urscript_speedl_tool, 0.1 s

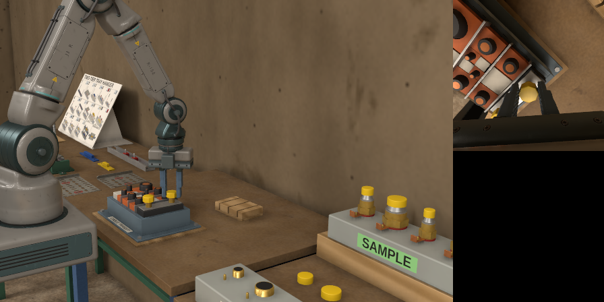R -142 528 1553, 0 100 -1, 99 0 -13, 28. Base. Camera 629, 0 26 97, 100 -1 0

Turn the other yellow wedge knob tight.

speedl(in_tool([0.000, -0.001, 0.000, -0.05, 0.03, -0.07]), a=5)
rq_move(162)
set_base([0.000, 0.000, 0.00])
